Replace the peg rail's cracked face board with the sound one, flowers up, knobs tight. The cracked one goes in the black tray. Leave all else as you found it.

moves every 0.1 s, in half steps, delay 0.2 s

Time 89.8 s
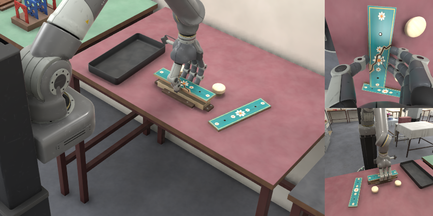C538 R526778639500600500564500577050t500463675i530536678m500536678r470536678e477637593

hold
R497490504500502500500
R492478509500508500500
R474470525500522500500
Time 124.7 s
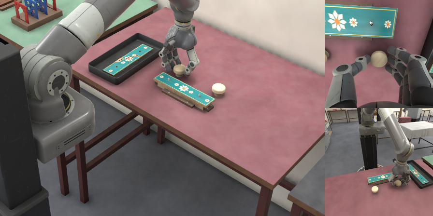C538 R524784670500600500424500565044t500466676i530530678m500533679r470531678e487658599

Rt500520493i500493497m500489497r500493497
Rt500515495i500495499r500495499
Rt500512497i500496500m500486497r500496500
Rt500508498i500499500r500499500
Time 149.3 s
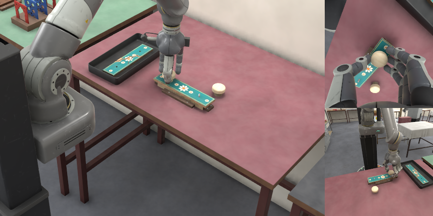C538 R513776650500600500523500597043t500467676i530527677m500533679r470526677e472636595

R500500502500610500500
R500500502500610500500t500507498m500490498r500499500
R500500502500610500500t500506498i500501500m500491498r500501500
R500500502500610500500t500505499
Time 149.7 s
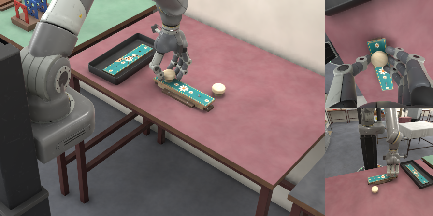C538 R513776650500600500588500547042t500468676i530526677m500533679r470525677e463637601

R500500502500612500500t500504499r500502500
R500500500500612500500i500501500
R500500500500610500500t500505499
R502500500500610500500t500506499m500489498
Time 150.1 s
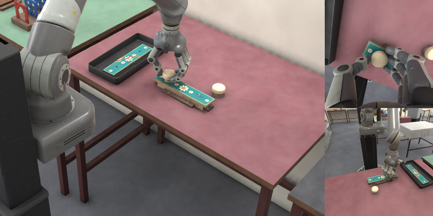C538 R513776650500600500593500463043t500467676i530526677m500533679r470526677e454640606

R502500500500610500500t500507498i500499500r500499500
R502500500500610500500
R502500500498610500500e455540529
R502500500498610500500m500490498
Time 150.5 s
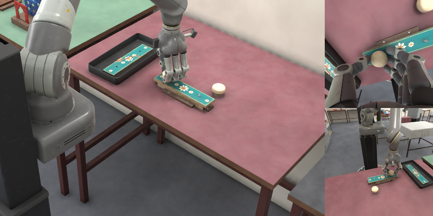C538 R513776651500600500533501406043t500467676i530527677m500533679r470526677e446645612

R500500500500610500500
R500500498500612498500
R500500498500610498500t500505499i500501500m500491498
R500500498500606500500
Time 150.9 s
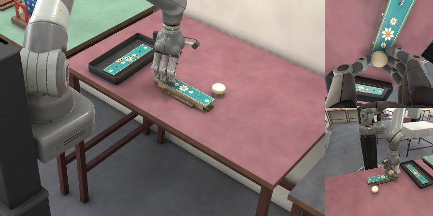C538 R513776651500600500450500413042t500468676i530526677m500533679r470526677e437654618

R502500498500590500500r500501500
R502500500500568500500m500490498
R500500500500536500500
R500500500500510500500
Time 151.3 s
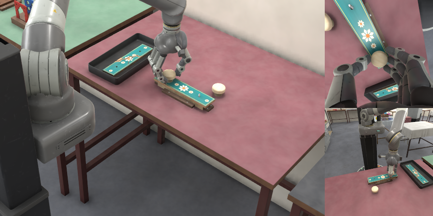C538 R513776650500600500403500474043t500467676i530527677m500533679r470526677e430662622

hold
hold
R498500498500498500500t500503499m500495499
R498500500500494500500t500501500m500499500
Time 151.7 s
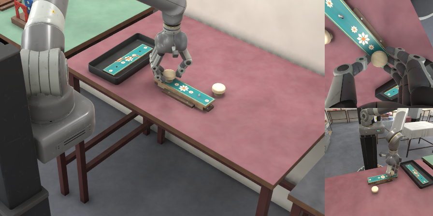C538 R513776650500600500400500490043t500467676i530527677m500533679r470526677e429664622

R496500499500488500500t500499500i500502500m500502500r500502500
R496500499500478500500t500497500i500503500m500503500r500503500
R498500500500458500500t500496500i500505500m500505500r500505500
R498500500500438500500t500494499i500509500m500506499r500509500
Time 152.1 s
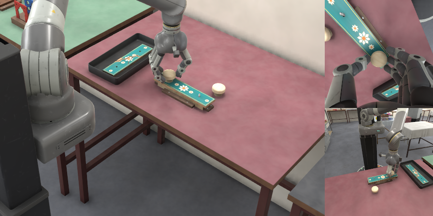C538 R513776650500600500401500483046t500465676i530528677m500534679r470527677e429664622

R500500500500414500500t500494499m500503499r500508500
R500500498500396500500t500497499
R500498498500390500500i500503501r500503501
R502498498500390500500
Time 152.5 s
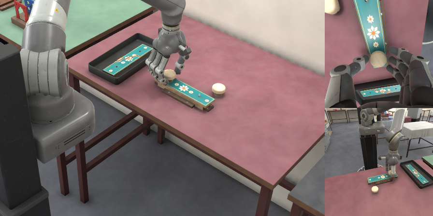C538 R513776650500600500425500434056t500459676i530536677m500539678r470536677e433658620

R502498500500388500500t500501501
R500500500500388500500
R500500498500388500500
R500498498500390500500
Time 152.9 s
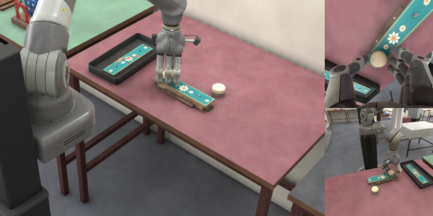C538 R513776650500600500502500400056t500459676i530538678m500539678r470538678e441649615

R500498500500390502500
R500500500500388502500
R502500500500388500500
R502498500502390500500
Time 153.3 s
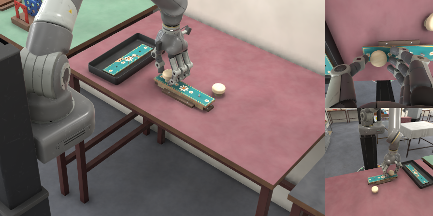C538 R513776650500600500584500446056t500460676i530538678m500539678r470538678e453641608

R500500500500390502500e535486477
R500500500500390500500
R500500502500388500500
R500500500500388502500
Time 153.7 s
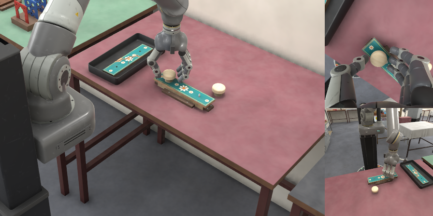C538 R513776650500600500598500518056t500460676i530538678m500539678r470538678e459639604

R500498500500390502500
R500500500500390500500
R498500500500388500500
R498500500500390500500
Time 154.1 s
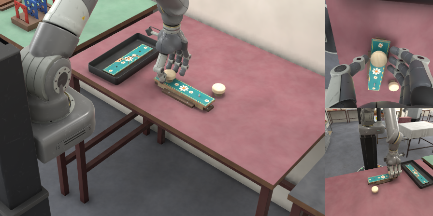C538 R513776650500600500550500587056t500460676i530538678m500539678r470538678e468637598

R500500500500390500500
R500500500500388502500
R500500500500388502500
R500500498500390500500
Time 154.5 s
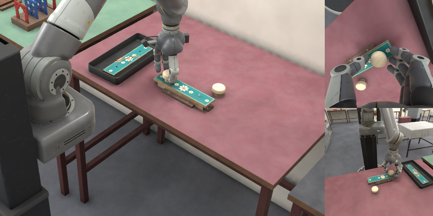C538 R513776650500600500466500594056t500460676i530538678m500539678r470538678e476636592

R498500500500390500500
R498500500500390500500e526506481
R500500500500388500500
R500500498500388500500m500499500
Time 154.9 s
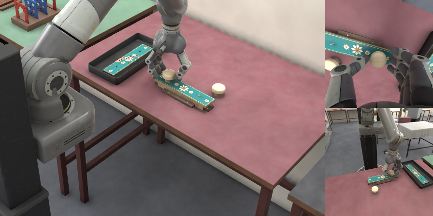C538 R513776650500600500406500535056t500460676i530538678m500539678r470538678e484637587

R500500498500392500500
R500500500500396500500
R500500500500412502500
R500500500500432502500
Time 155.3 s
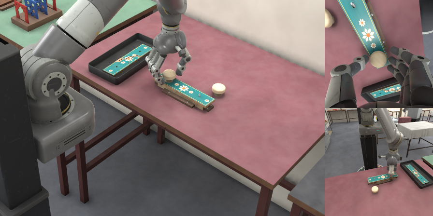C538 R513776650500600500412500453055t500460676i530538678m500538678r470538678e490639582

R500500500500460500500
hold
hold
hold
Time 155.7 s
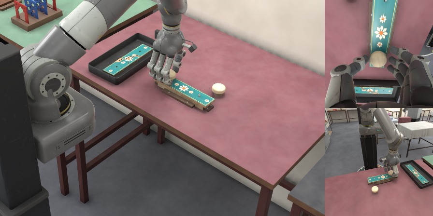C538 R513776650500600500440500420055t500460676i530538678m500538678r470538678e494641579

hold
Rt500509500i500492500m500492500r500492500
Rt500513500i500487500m500488500r500487500
Rt500513500i500487500m500488500r500487500
R500500500t500503499i500500499m500499500r500499500
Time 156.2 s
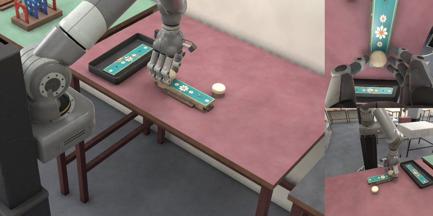C538 R513776650500600500440500420048t500463676i530535678m500534678r470534678e494641579

R502500500500502500500t500510496i500500498m500494497r500499498
R502502502t500519493i500496497m500489496r500496497
R502500502500504500500t500523491i500491497m500485495r500491496
R502500502500506500500t500520493m500483496r500493498
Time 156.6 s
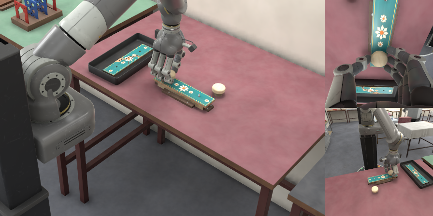C538 R513776650500600500439500421043t500468676i530528677m500534679r470527678e494641579

R502500502502510500500t500519494i500493499m500477495r500494499
R502500502502518500500t500518494m500474494r500496500
R504500501500538500500m500473493
R504500501500558500500t500519494i500495499m500472493r500497500
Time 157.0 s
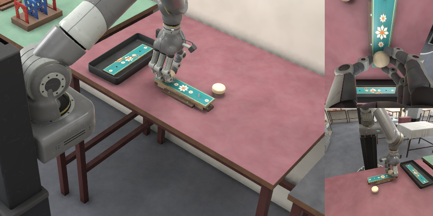C538 R514776651500600500432500426041t500474674i530520675m500538679r470518675e494641580

R504500501500580498500
R502500498500598498500
R500500498500604500500
R500500498500606500500
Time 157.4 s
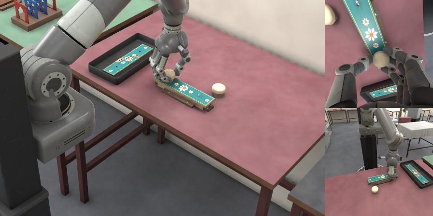C538 R514776651500600500406500467041t500473675i530520676m500537679r470517675e491640582

R499500496500606498500
R497500495498606498500e460488526
R497500495498606500500
R496502497498604500500
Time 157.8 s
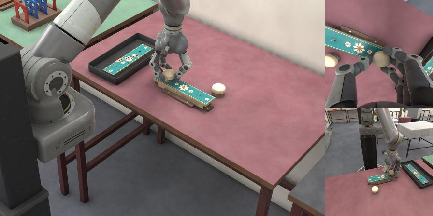C538 R514776650500600501411499546041t500473675i530519675m500537679r470517675e485638585

R496502497498604498500
R494500499498606498500
R494500499500606500500
R496502499500606500500
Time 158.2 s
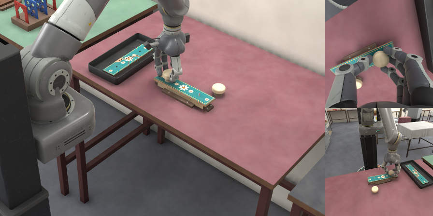C538 R514776649500600500473500596041t500473675i530519675m500536679r470516675e478636591

R496502501498604500500
R493500503498604500500
R493500503498606500500
R495500503500606502500e457510532
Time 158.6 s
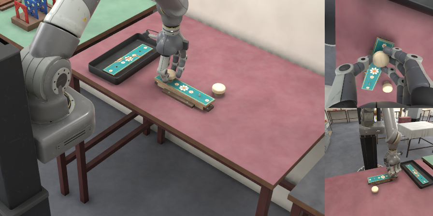C538 R513776649500600501552499586041t500473675i530519675m500537679r470517675e470636596

R497500504500604502500
R497500504498604500500
R499500504498604500500
R501502504500604500500
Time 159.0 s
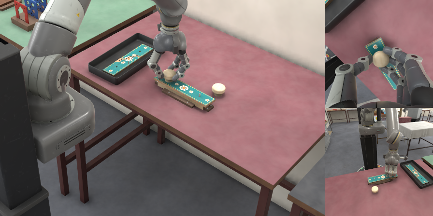C538 R512776650500600500598500521041t500473675i530519675m500537679r470516675e461637602

R501502504500606500500
R502500502500606500500
R502500502502606500500
R504502503502606500500
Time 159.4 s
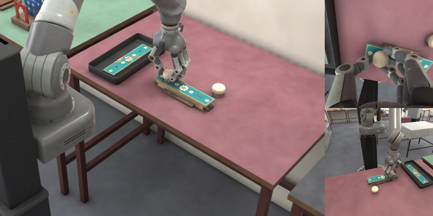C538 R512776651501600499582499443041t500472676i530518675m500536678r470516675e452641608

R504500501502604500500m500472493r500498499
R504500501502606500500
R506500499502606500500
R506500499502602500500
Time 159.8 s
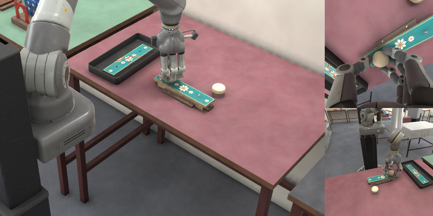C538 R513776652501600500516500401041t500472676i530518675m500536679r470516675e444647614

R504500499502578500500
R498500500500470500500i500501501r500495498
hold
hold
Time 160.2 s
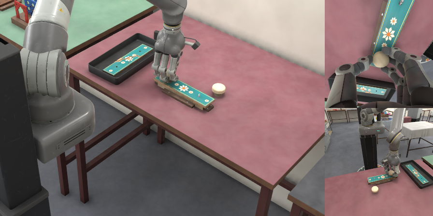C538 R514776651500600500460500408041t500473676i530516675m500537679r470517675e438653618

Ri500496498m500471492r500501500
hold
Rt500512496i500497499m500482496r500500499
R500500498t500502500i500500501m500497500r500499500
